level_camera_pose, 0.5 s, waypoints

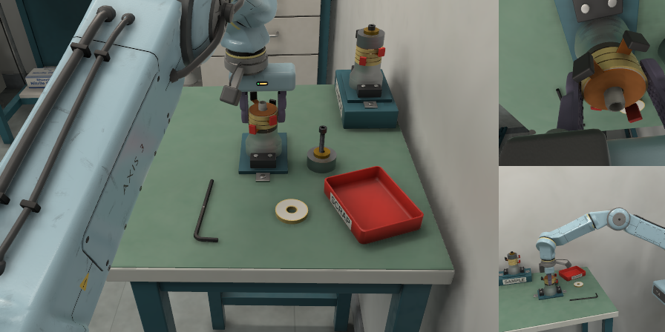R -18 422 716, 0 100 0, 100 0 -3, 50. Camera 504, -2 60 80, 100 4 0
R495605429500600500600500497050

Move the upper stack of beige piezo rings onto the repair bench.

R496604429501600499600499497040
